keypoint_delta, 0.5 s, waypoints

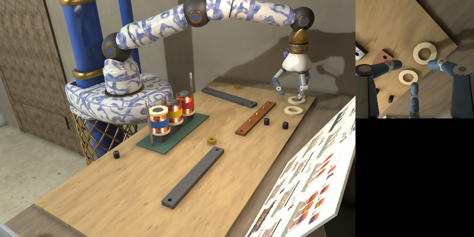R 369 442 974, 0 100 -1, 91 0 -42, 60, tips 0 -38 140, 33 19 139, -33 19 139. Base. Camera 498, -4 46 89, 100 9 0

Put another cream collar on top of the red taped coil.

R500500500505500498496500502t500499501i500500500m500500500 B493533500
